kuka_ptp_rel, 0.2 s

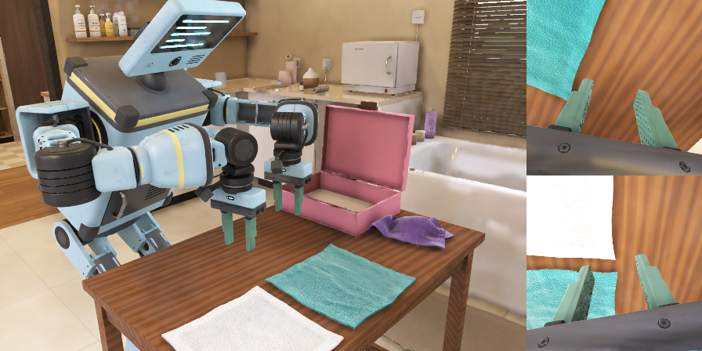R joints 126 36 -90 101 -88 91 -24, 520 -157 859, 0 0 -100, -100 1 0, 46. L joints 119 20 -82 94 87 -97 -17, 517 57 860, 0 0 -100, -100 1 0, 46. Torso joints 317. Base. Camera 1041 -842 1287, -53 79 -31, 84 55 -3

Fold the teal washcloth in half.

R: PTP_REL {A1 0.04, A2 -0.07, A3 0.00, A4 0.06, A5 0.00, A6 0.04, A7 0.13}
L: PTP_REL {A1 -0.01, A2 0.13, A3 0.03, A4 0.17, A5 0.01, A6 0.02, A7 0.03}
SET_base({forward 0.9, left -7.7, turn_left -1.16})
